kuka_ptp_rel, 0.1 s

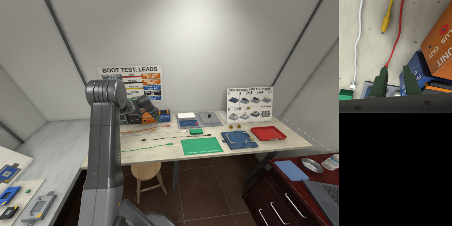R joints 56 53 67 -27 50 77, 321 -622 79, -18 -36 -92, 90 -45 0, 27. Torso joints 460. Base. Camera -123 -77 666, 42 -68 -60, -85 -53 0

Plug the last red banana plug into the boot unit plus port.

PTP_REL {A1 0.99, A2 0.88, A3 -1.46, A4 -0.12, A5 1.59, A6 2.13}
